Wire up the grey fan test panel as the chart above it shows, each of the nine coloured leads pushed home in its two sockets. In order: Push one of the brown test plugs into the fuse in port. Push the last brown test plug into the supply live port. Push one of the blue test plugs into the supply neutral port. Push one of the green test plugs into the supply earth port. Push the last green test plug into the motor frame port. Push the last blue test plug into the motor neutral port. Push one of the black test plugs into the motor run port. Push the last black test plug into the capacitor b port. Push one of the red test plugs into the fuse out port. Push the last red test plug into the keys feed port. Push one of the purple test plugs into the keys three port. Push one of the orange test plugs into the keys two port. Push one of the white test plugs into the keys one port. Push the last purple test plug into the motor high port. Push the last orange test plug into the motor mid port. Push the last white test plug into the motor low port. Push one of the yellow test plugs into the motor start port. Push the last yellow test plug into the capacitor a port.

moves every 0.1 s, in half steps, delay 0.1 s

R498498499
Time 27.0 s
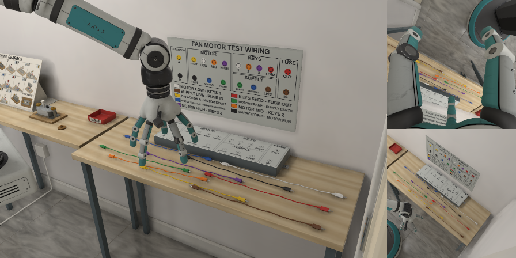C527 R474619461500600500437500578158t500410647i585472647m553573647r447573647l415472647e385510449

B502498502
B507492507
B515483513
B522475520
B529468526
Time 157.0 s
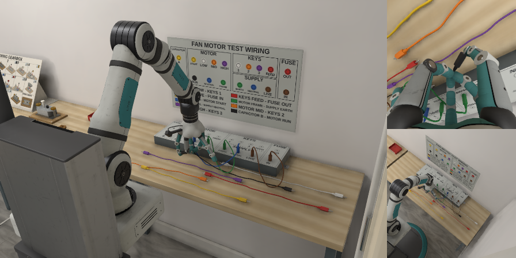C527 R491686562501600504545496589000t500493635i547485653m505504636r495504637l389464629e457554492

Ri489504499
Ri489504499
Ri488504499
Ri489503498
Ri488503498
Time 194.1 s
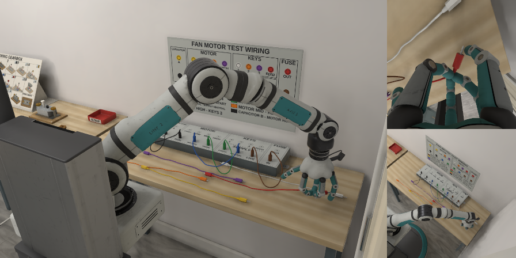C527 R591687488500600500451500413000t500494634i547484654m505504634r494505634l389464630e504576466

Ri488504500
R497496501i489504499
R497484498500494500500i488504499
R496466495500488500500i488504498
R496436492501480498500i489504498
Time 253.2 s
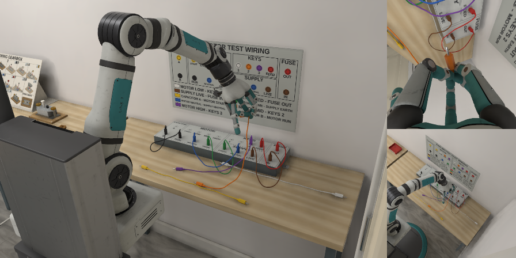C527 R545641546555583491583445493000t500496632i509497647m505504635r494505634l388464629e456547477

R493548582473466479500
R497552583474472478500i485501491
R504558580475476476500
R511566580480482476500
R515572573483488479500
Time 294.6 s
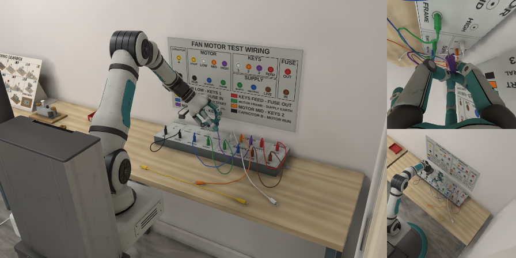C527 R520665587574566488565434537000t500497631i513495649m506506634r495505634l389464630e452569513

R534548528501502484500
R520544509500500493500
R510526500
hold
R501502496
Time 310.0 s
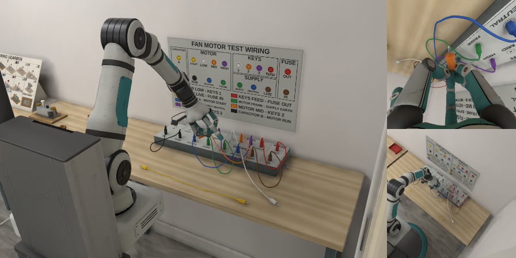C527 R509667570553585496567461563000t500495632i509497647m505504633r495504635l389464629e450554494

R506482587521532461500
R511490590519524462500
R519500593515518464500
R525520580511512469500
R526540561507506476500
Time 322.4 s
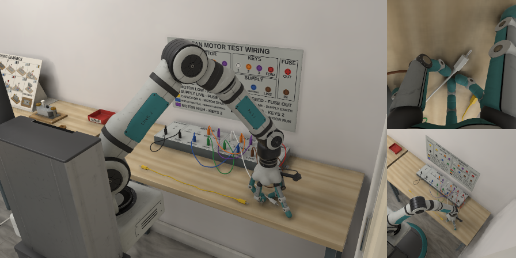C527 R555701502500600500402500481010t500487632i610464632m508511632r493510632l387463629e491565474

Rt500504500m497497500r502496500
Rt500504500m497497500r503496500
Rt500505500m497496500
Rt500505500m496496501r504496502
Rt500505500m496495502r505495502
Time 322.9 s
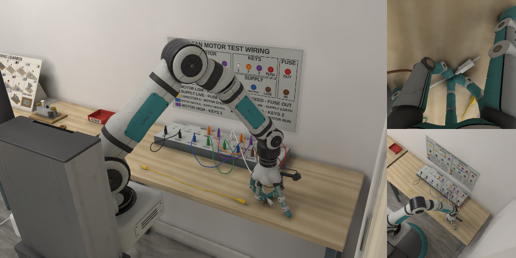C527 R555701502500600500402500481002t500492633i609465632m506508633r494507633l387463629e491564473

Rt500500499m495494501r502500499
Rt500506495m496496495r505495496
Rt500514488i501500499m492491489r509490490l503501503
Rt500519482i498501502m489487484r513485485l506502505
Rt500520481i495501504m488485483r514484484l507503507
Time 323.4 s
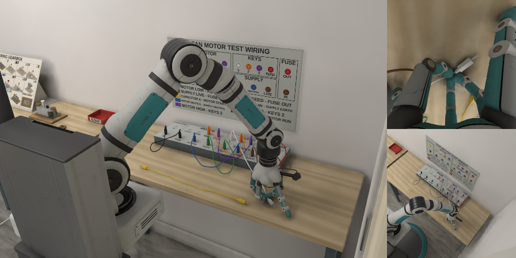C527 R555701502500600500402500481000t500494633i608465634m505504634r495504634l390464632e491564473

R501498498i494502504r513485485l506502505
R499492497t500518483i494502505m488487485l506502505
R498478499i494502505l506502505
R496462502i494502504l506502505
R497448505i497501502l503501502
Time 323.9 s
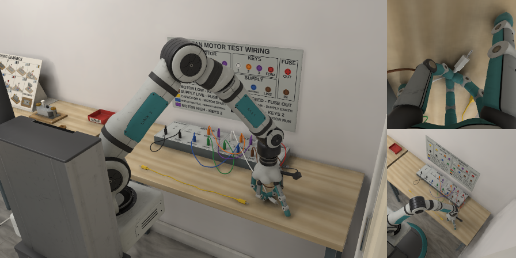C527 R555698502500600500402500481000t500494634i602467639m504504633r494504635l398467638e489562473

R497436508i498501501
R499446509i496501502l501500501
R499472504l503501501
Ri496501502
R498500499i496501502l502501501
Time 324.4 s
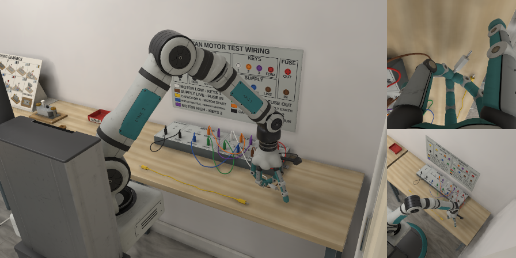C527 R555687504500600500402500481000t500494634i596469642m504504633r494504635l403468641e484558471

Ri496501502l505502503
Ri496501502l506502503
Ri494502503l493498495
Ri494502502
Ri484505506l489496492
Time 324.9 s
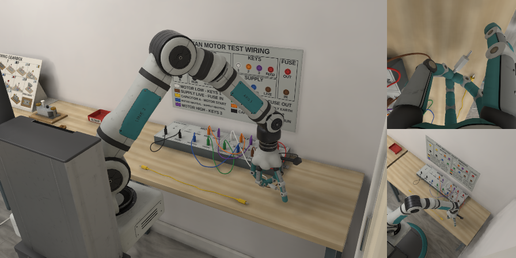C527 R555687504500600500402500481000t500494634i589471645m504504633r494504635l404469641e484558471

Ri484505506l490497492
Ri484505505l490497492
Ri483506504
Ri483506503
Ri483506502
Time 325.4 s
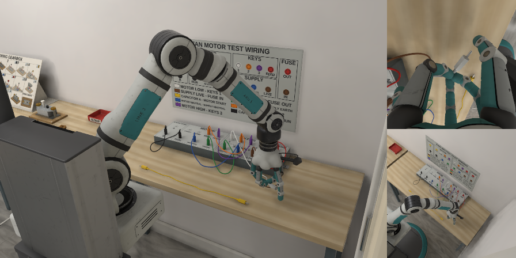C527 R555687504500600500402500481000t500494634i566479653m504504633r494504635l389464631e484558471

Ri483505501
Ri483505500
Ri485505499
Ri486505499
Ri487504498
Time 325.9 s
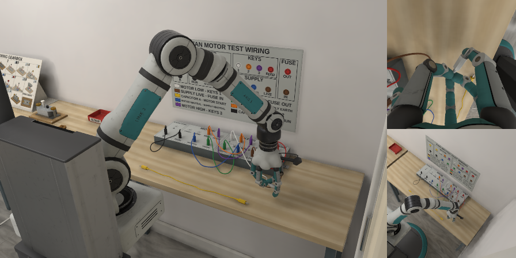C527 R555687504500600500402500481000t500494634i542486654m504504633r494504635l389464630e484558471

Ri487504498
Ri486504497
R497490501500504500500i486504497
R496478502500510500500i486504497
R493456507500522500500i491502498
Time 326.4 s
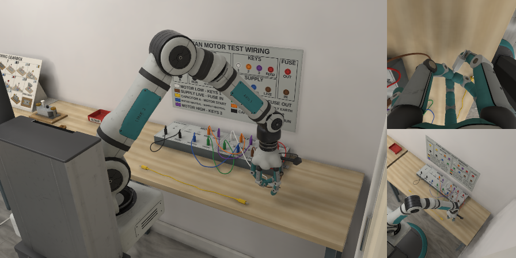C527 R555686504500600500401500483000t500494634i530491652m504504633r494504635l389464630e483557471

R488434514500534500500i494501498
R485420521501542498500i493502498
R480416530499546497500i493502498
R474416535499548497500i492502498
R469418542501548496500i493502497
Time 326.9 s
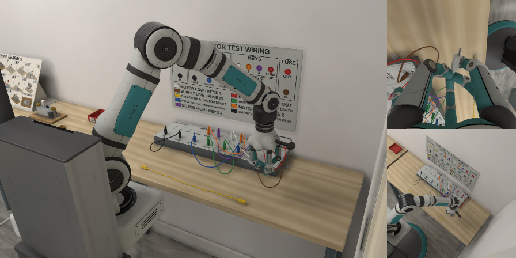C527 R550665511502600500403502523000t500494634i519494649m505504633r494504635l389464630e472550469

R468422546501548496500i492502497
R467422548501548496500i492502497
R467426548503548495500i492502497
R466430547503550495500i492501496
R466446550503552492500i492501496
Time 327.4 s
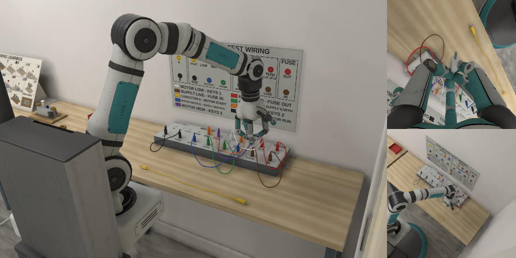C527 R542646523507600500420506560000t500495634i512497646m505504634r494504635l389464630e460546468

R464470556503552488500i491502496
R462492559504554483500i491502495
R461508561506556480500i490502495
R460514562509556480500i490503494
R459518564512554479500i489503494
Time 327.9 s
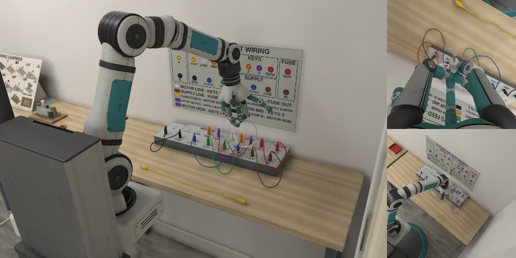C527 R533642539521598497461511591000t500495634i511497646m505504634r494504636l389464630e455545471

R460518562513554477500
R460518562516554477500i488503493
R462516563519554476500
R462516563520554477500
R462516563521552476500
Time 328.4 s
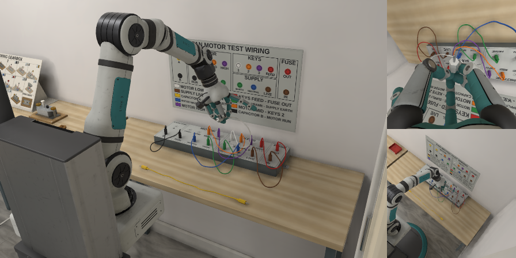C527 R521647558541591494517499598000t500495633i511497646m505504634r494505636l389464630e452547480

R460518562523552477500
R460518562526550476500
R460518562527548475500
R462516563530548474500
R463516562531548475500
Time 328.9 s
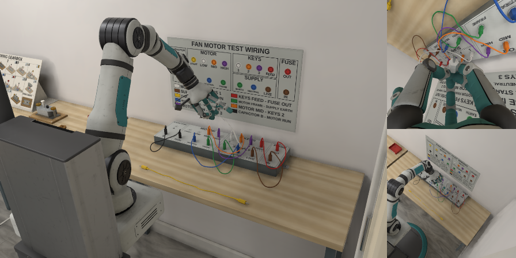C527 R511652574556582491553472580000t500495633i510498645m505504634r494505636l389464630e449554495

R466520564532544474500i488503493
R470526569531538473500
R478534575526532472500
R488540579522524471500
R498552571518518474500
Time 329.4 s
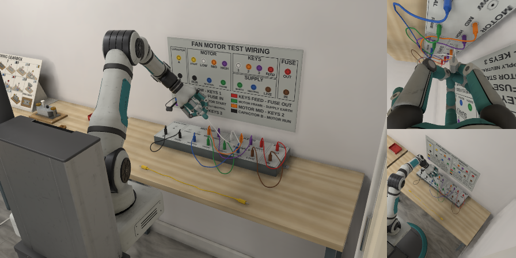C527 R504659594572569488565440546000t500495633i510498645m505504634r494505636l389464630e445570515

R505562557513512477500
R510562536508506484500
R510550514
R507530500
hold
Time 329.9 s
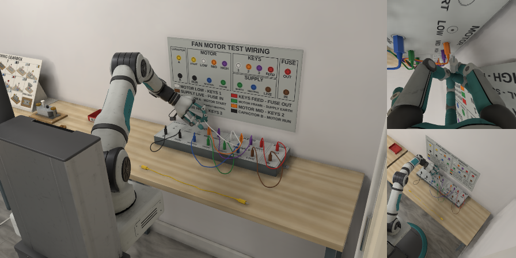C527 R506674605580559487559427535000t500495633i510498645m505504634r495505636l389464630e445585526

hold
hold
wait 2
R502498497
hold
hold
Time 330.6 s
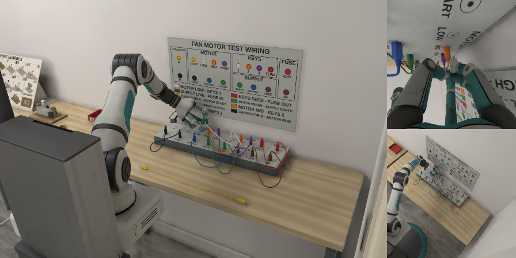C527 R506675605580559488559427536000t500495633i510498645m505504634r495505636l389464630e445585526

R501498496
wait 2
Ri507498500
hold
Ri507497500
Ri506497500
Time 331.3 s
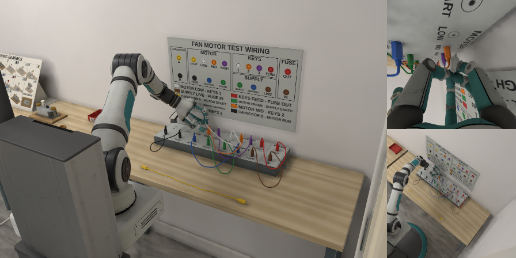C527 R506675605580559488559427536000t500495633i515497645m505504634r495505636l389464630e445585525

Ri506496500
Ri506496499
Ri507497499
Ri507498499
Ri508499500
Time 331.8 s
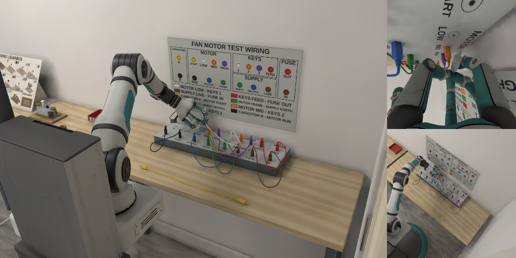C527 R506675605580559488559427536000t500495634i525492645m505504635r495505636l389464630e445585525

Ri508499501
Ri503500501
Ri499500500
hold
hold
R501500496499500497500
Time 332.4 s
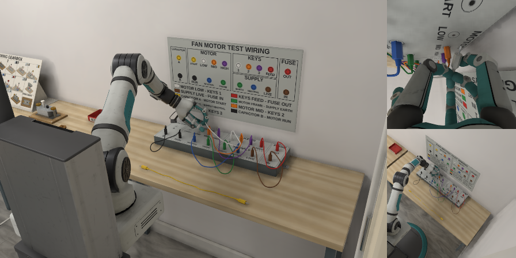C527 R506675605580559488559427536000t500494635i530492645m505504634r495505636l389464630e445585525

R500502493496500492500
R498510492492500490500
R497516493493500493500
R499516494496502495500
R501510496
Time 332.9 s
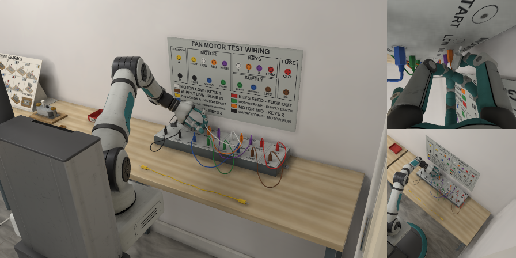C527 R506678604583553485554426539000t500494635i530492645m505504634r495505636l389464630e444589528

R501506496
R501502496
R502502497
R501500498
hold
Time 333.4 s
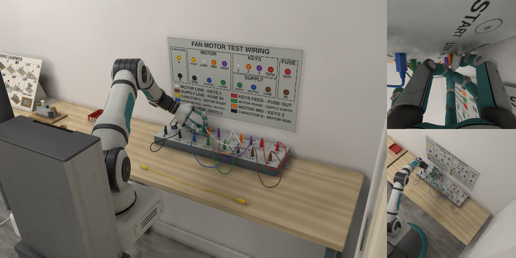C527 R506679604584553485554425539000t500494635i530492645m505504634r495505636l389464630e444590528

hold
hold
R496494502
R491488506
R487488508
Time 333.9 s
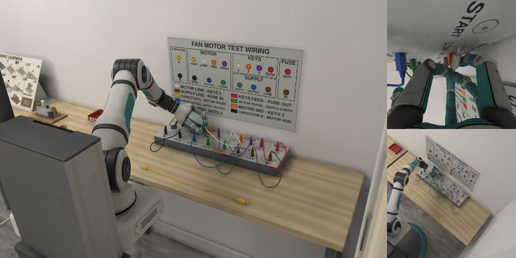C527 R505678604584553484554425539000t500494635i530492645m505504634r495505636l389464630e443590528

R486490510
R486492510
R486492510i499500501
R485494511
R486498510
